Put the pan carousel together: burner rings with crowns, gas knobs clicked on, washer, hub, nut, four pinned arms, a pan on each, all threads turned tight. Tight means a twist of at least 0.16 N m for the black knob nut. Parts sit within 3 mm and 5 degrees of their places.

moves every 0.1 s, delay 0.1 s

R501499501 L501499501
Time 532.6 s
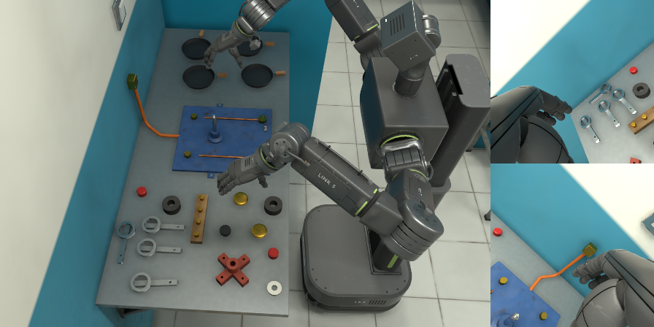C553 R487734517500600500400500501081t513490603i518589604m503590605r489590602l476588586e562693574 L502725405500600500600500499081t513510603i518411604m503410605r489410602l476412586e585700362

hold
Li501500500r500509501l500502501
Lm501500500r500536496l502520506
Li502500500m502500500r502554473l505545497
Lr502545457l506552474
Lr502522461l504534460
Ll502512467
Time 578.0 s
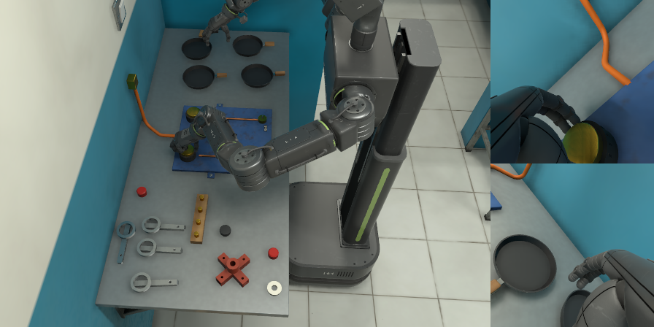C553 R475789614500600500402500479068t513499605i520580605m505580605r492534555l482533550e568726638 L452809496500600500600500495045t513491605i520433605m505434605r492466547l482465543e506743428

Lt500505500i500493500m500487501r500501503
Lm500495500r500501505l501502503
L501498499t500499500m500501500l501501503
L499490497r500500503
L494482493r500499503
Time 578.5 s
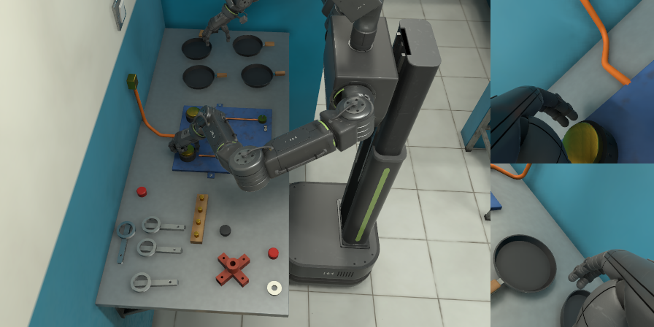C553 R475789614500600500402500479068t513499605i520580605m505580605r492534555l482533550e568726638 L452809496500600500600500495059t513497605i520425605m505424606r492467553l482467548e506743428

L485483482r500500502l500500502
L475489472e502490491
L466497462e503491490
L460500457
L457502454
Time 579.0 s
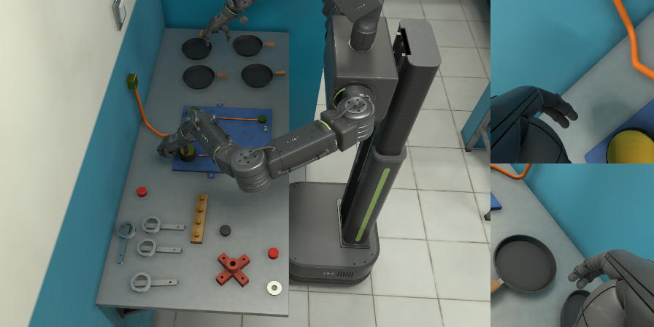C553 R475789614500600500402500479068t513499605i520580605m505580605r492534555l482533550e568726638 L442804486501600500600499495058t513496605i520425605m505425606r492467555l482467550e507739424

L457502453
L458502453
L459502455
L464502461
L472501469
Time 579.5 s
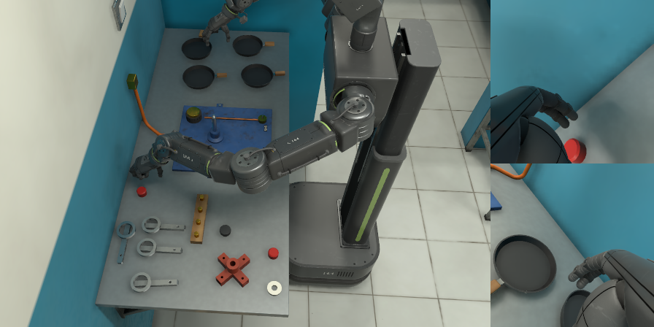C553 R475789613500600500402500479068t513499605i520580605m505580605r492534555l482533550e568726638 L423805465501600500600499495058t513496605i520425605m505425606r492467555l482467550e508739424

L484501481
hold
hold
hold
L501499500
hold
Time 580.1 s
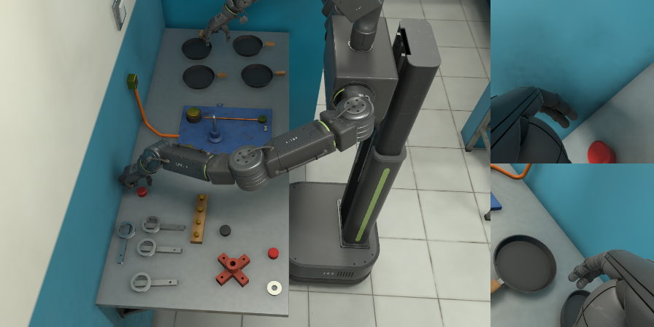C553 R475789614500600500402500479068t513499605i520580605m505580605r492534555l482533550e568726638 L417806459500600500600500495058t513496605i520425605m505425606r492467555l482467550e506741427

L501503500t500496500i499505500m500505500
L503511500
L503519500t500496500i500505500m500505500
L503523500t499500500i500501500m500501499
L503522500t500494500i500503500m500504499
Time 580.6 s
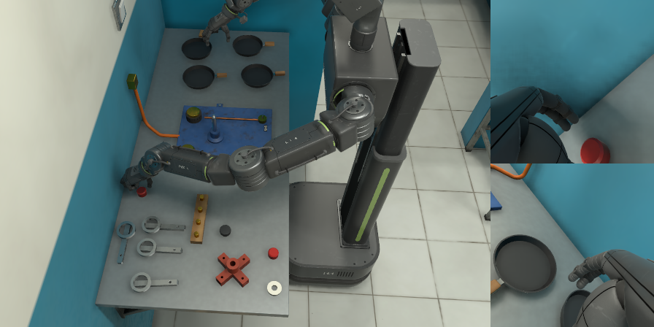C553 R475789614500600500402500479068t513499605i520580605m505580605r492534555l482533550e568726638 L417810459500600500600500495050t513492605i520430605m505430606r492467555l482467550e506743428

L502518499t500499500i500501500m500501500e498508510
L502513499t500495500i500503500m500503500
Lt499500500i500499500m500499500
Li500499500
Lt500501500i500499500
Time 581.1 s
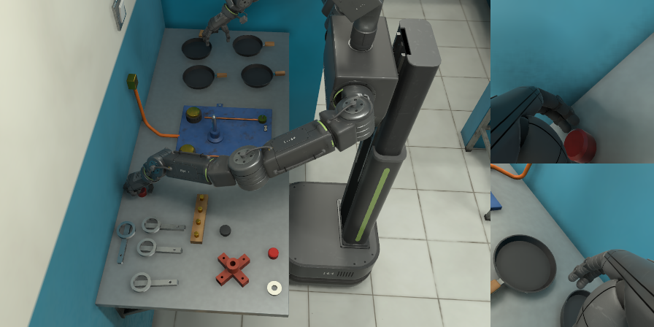C553 R475789614500600500402500479068t513499605i520580605m505580605r492534555l482533550e568725638 L417817459500600500600500495044t513489605i520432605m505432605r492467555l482467550e506746431

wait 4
L502499500
hold
hold
hold
Lt500495500i500506500m500505500
Lt500489500i500511500m500511500
Lt500488500i500512500m500512500
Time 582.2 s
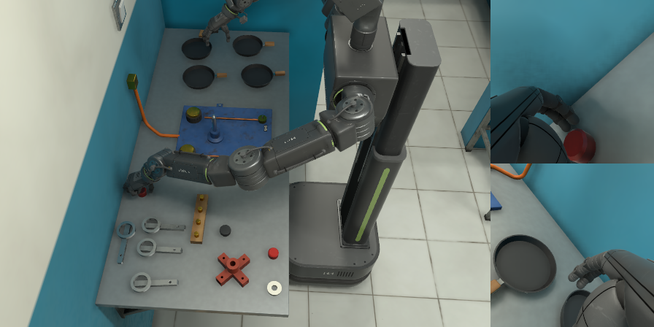C553 R475789614500600500402500479068t513499605i520580605m505580605r492534555l482533550e568725638 L418817460500600500600500495044t513489605i520432605m505432605r492467555l482467550e506746431

Lt500489500i500510500m500511500
Lt500494498i500503499m500502499
Lt501484495i499506498m500506497r500500498l500500498
Lt502474490i498510496m500510495
Lt503475491i498511497m499512495r500500497l501500498
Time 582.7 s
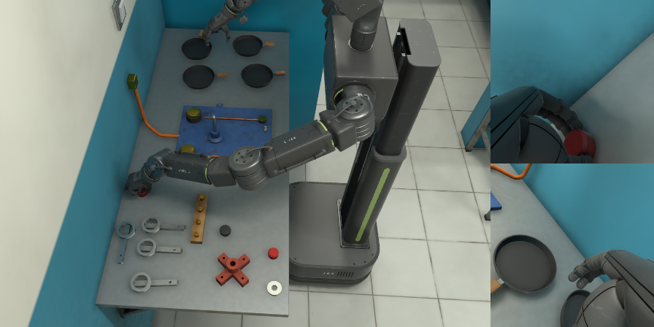C553 R475789614500600500402500479068t513499605i520580605m505580605r492534555l482533550e568725638 L418817460500600500600500495026t513480604i520442605m505441605r492467555l482467550e506746431

L503493500t503475491i498513496m499514495l501500498
L506481502500501500500t502484495i499509498m500511497r500500498
L516475506500504500500m500510497r500500498l500500498
L531478514500510500500r500500498l500500498
L545483521500514500500t501481495r500500498
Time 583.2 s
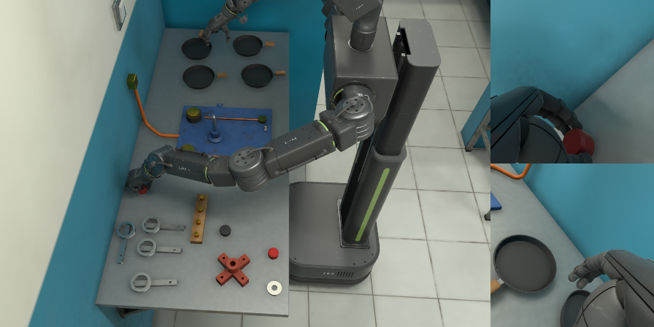C553 R475789614500600500402500479068t513499605i520580605m505580605r492534555l482533550e568725638 L419812461500600500600500493024t513479604i520443605m505441605r492467552l483467547e507743427

L554486527500518500500t502479493i499510497m500511496r499500498l500500498e516487467
L558487530500519500500t502476492i499511497m500513495r499499498l500499498e515489472
L560488533500520499500t502475491i499512497e513491478
L560488534500520499500r500499499e511493483
L559488536501521499500r500499499l500499499e508494488
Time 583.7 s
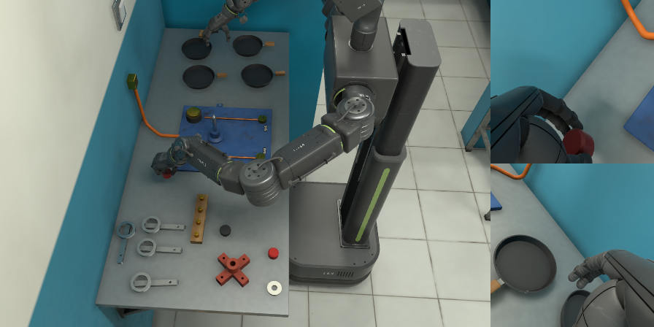C553 R475789613500600500402500479068t513499605i520580605m505580605r492534555l482533550e568725638 L441805472499600499595501468023t512479604i520444605m505441605r491466549l482466544e514738413

L558488537501521499500e505494492
L557488538501521498500
L556488539500520498500
L555487541500520499500
L554488542500521499500
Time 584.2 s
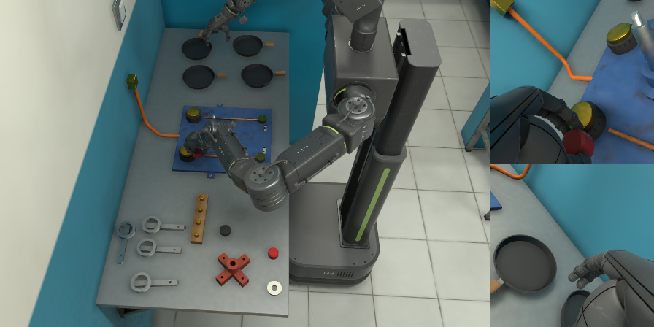C553 R475789613500600500402500479068t513499605i520580605m505580605r492534555l482533550e568726638 L466800489499600499581500441023t512478604i521444605m505441605r492465548l482465543e516735409

L554490543500521499500
L553495544500521499500e485501522
L552502546501521499500e482503529
L550507547501521499500
L549509547501520499500t504479493i498509497m500512496r500499499
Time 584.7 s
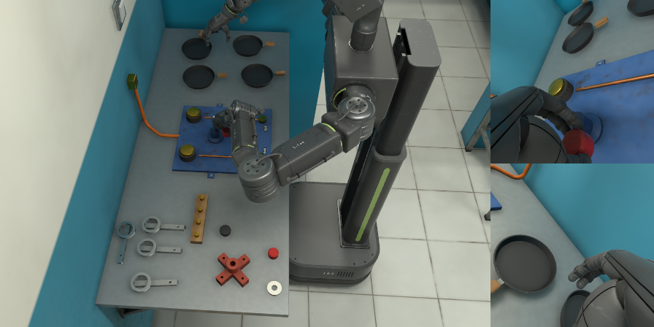C553 R475789613500600500402500479068t513499605i520580605m505580605r492534555l482533550e568726638 L490797509499600499558500419023t512478604i521444605m505441605r492465548l482465543e511736417

L548509548500520499500t504477492i498511496m500513495
L546509548500520500500t504479493i498510497m500512496
L542508545500518500500t503476492i498511497m499513495r500499500
L535507539501515500500t503475491
L524504527501511500500
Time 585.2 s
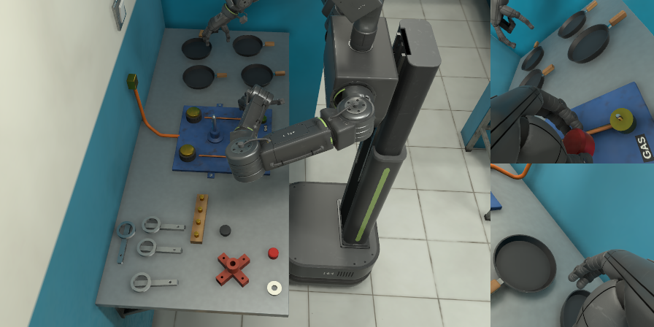C553 R475789614500600500402500479068t513499605i520580605m505580605r492534555l482533550e568726638 L510801530500600499531499405023t513479604i520444605m505442605r492464547l482465543e503741436

L513502514
Lt501483495i499508498m500509497
hold
hold
hold
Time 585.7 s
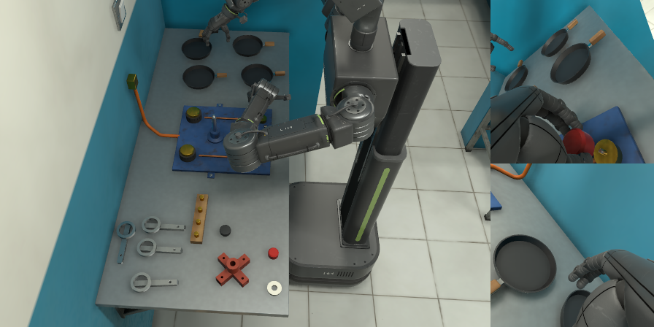C553 R475789613500600500402500479068t513499605i520580605m505580605r492534555l482533550e568726638 L516802538500600499521499402024t513479604i520443605m505441605r492464547l482465543e502743444

L506505498e500501499
L510510496501500499500
L510512496
L506512497
L503511498
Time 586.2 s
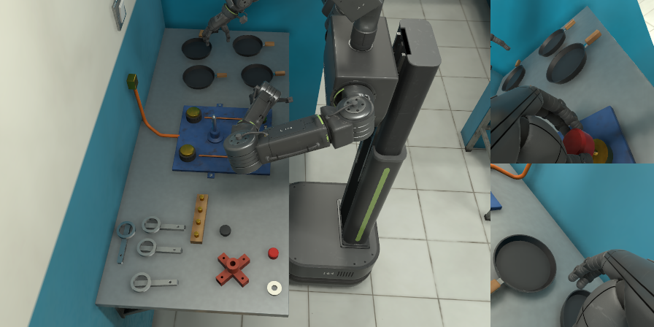C553 R475789614500600500402500479068t513499605i520580605m505580605r492534555l482533550e568726638 L518805537501600500521500402024t513479604i520443605m505441605r492464547l482465543e502745443

L501510499
L501510499
L501509499
L501506499
L501503499
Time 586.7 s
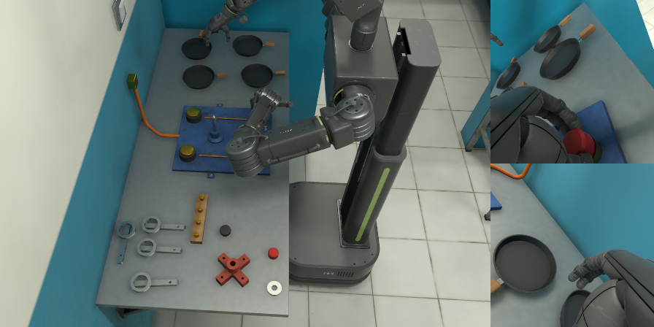C553 R475789614500600500402500479068t513499605i520580605m505580605r492534555l482533550e567726638 L519810537501600500521500402024t513479604i520443605m505441605r492464547l482465543e503749443

Lt500482495m500510497
Lt500479494i499510497m500511496
Lt501477492i499511496m500512495
Lt501481494i499509497m500510496
Lt501493499i499502500m500503500
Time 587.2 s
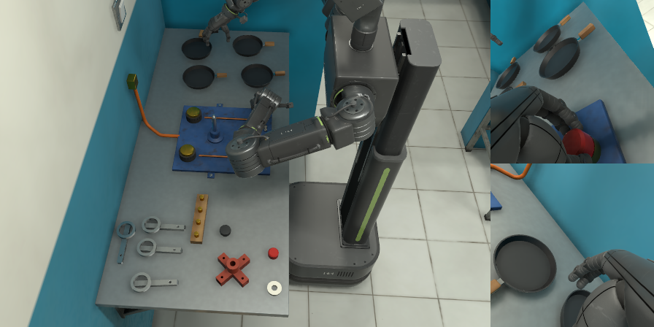C553 R475789614500600500402500479068t513499605i520580605m505580605r492534555l482533550e567726638 L519811537501600500521500402023t512479604i520444605m505442605r492464547l482465543e504749443

Lt501501500i500499501m500499501
Lt501501500i500498500m500498500
Lt501502500i500498500m500498500
Lt500502500i500497500m500498500
Lt500506500i500494500m500495500r500501501l500500501
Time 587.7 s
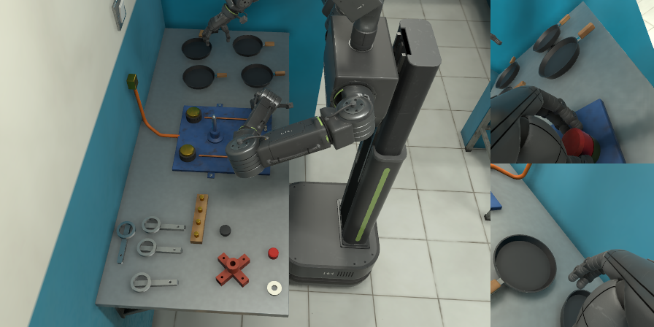C553 R475789614500600500402500479068t513499605i520580605m505580605r492534555l482533550e567726638 L519811537501600500521500402027t513481604i520442605m505440605r492464547l482465543e504749443

Li500494500m500495500r500500503l501502502
Li500495500r500501504l500501504
Lr500503504l500501503
L501498499r500502503
L501488498r500501503l500500503
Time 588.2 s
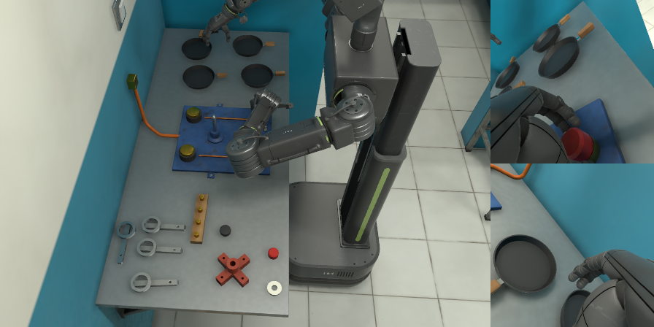C553 R475789614500600500402500479068t513499605i520580605m505580605r492534555l482533550e567726638 L519811537501600500521500402039t513486604i520435605m505434605r492465551l482467546e504749443

L501479496m501500500r500500502
L502481487r500500502
L503491479r500500502l500500501
L504503481
L503511489l501501501
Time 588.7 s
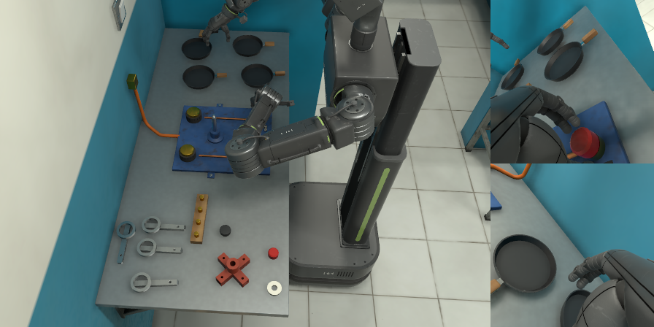C553 R475789614500600500402500479068t513499605i520580605m505580605r492534555l482533550e567726638 L519805533501600500521500402040t513487604i520435605m506434605r492467554l482467549e504746439

L502515496
L501517498499500500500
L501517498e500505503
Lm500500502e500505505
L500516497
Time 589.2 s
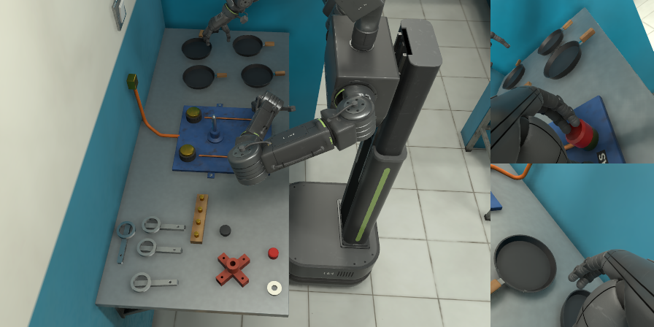C553 R476789613499600500402499479068t513499605i520580605m505580605r492534555l482533550e567725638 L520807531500600503521503402039t513487604i520435604m505435604r492467555l482468550e505748436

Li500499502
Li500498502m500499503
L500514496t500503500i500494502m500495503
L500503495m500494503
L498493492i501493502m500494503
